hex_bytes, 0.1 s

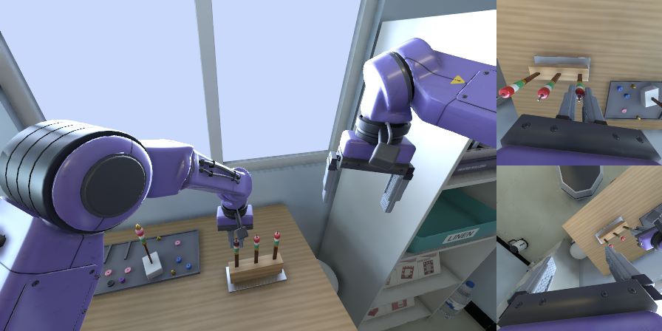R 202 250 301, 0 100 0, -97 0 25, 94. L -35 509 413, 0 100 0, -100 0 -6, 17. Base. Camera 699, 0 51 86, 100 0 0

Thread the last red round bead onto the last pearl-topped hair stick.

80080080080080080000080080080080080080EFFF800800800
